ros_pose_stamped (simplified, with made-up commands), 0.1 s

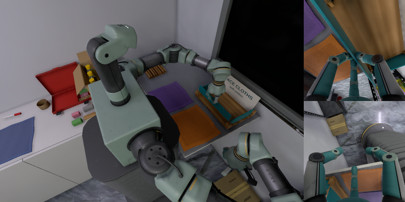R 349 -291 107, 0 1 -100, -71 71 1, 63, tips 0 -40 147, 34 20 147, -34 20 147. L 540 47 103, 3 0 -100, 100 -2 3, 1, tips 0 11 146, 5 -5 145, -6 -5 143. Base. Camera 20 -358 851, 19 61 -77, 90 -43 -12
right_pose: {position: {x: 0.3492, y: -0.2915, z: 0.1075}, orientation: {x: 0.382, y: -0.924, z: -0.003, w: 0.001}}
right_gripper: {position: 0.0635}
right_thumb: {thumb_x: 0.0000, thumb_y: -0.0400, thumb_z: 0.1465}
right_index: {index_x: 0.0342, index_y: 0.0199, index_z: 0.1468}
right_middle: {middle_x: -0.0344, middle_y: 0.0199, middle_z: 0.1468}
left_pose: {position: {x: 0.5402, y: 0.0466, z: 0.1033}, orientation: {x: 0.715, y: 0.699, z: 0.009, w: 0.012}}
left_gripper: {position: 0.0014}
left_thumb: {thumb_x: 0.0000, thumb_y: 0.0108, thumb_z: 0.1457}
left_index: {index_x: 0.0050, index_y: -0.0053, index_z: 0.1448}
left_middle: {middle_x: -0.0060, middle_y: -0.0054, middle_z: 0.1434}
base: {forward: 0.0000, left: 0.0000, turn_left: 0.000}

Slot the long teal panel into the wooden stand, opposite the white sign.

right_pose: {position: {x: 0.3491, y: -0.2915, z: 0.1075}, orientation: {x: 0.382, y: -0.924, z: -0.003, w: 0.001}}
right_gripper: {position: 0.0638}
right_thumb: {thumb_x: 0.0000, thumb_y: -0.0404, thumb_z: 0.1458}
right_index: {index_x: 0.0341, index_y: 0.0203, index_z: 0.1466}
right_middle: {middle_x: -0.0342, middle_y: 0.0203, middle_z: 0.1465}
left_pose: {position: {x: 0.5397, y: 0.0466, z: 0.0929}, orientation: {x: 0.715, y: 0.699, z: 0.010, w: 0.012}}
left_gripper: {position: 0.0128}
left_thumb: {thumb_x: 0.0000, thumb_y: -0.0095, thumb_z: 0.1329}
left_index: {index_x: -0.0167, index_y: 0.0098, index_z: 0.1269}
left_middle: {middle_x: 0.0130, middle_y: 0.0076, middle_z: 0.1285}
